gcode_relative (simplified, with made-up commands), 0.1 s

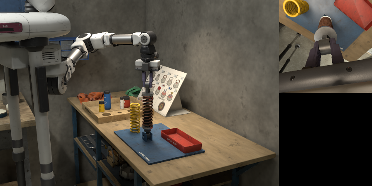R 663 -145 300, 1 0 -100, 55 -83 0, 21. Camera -361 -1325 675, 61 75 -26, 77 -64 0

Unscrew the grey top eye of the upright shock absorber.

G91 G1 X0.0 Y0.0 Z0.0 A-0.1 B0.0 C12.0 S11.9
